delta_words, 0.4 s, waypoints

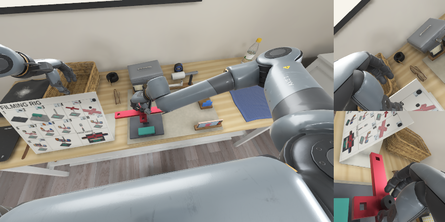R -129 534 340, 1 100 0, -91 1 42, 37, tips 17 20 124, 26 73 124, 6 73 125, -13 41 66. L -375 346 332, 0 100 0, 17 0 -99, 49, tips 17 -14 123, 27 -80 125, 6 -80 125, -13 -40 67. Base. Head -10 58. Camera 705, 0 85 53, 100 0 0

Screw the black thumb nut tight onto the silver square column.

R right 1 up 1 away 2 ccw 28 close 1t499500500i500500500m500499500r500500499 L right 0 tipright 1 open 1t500500500i500499500m500500500r500500499 B500500501 E500499
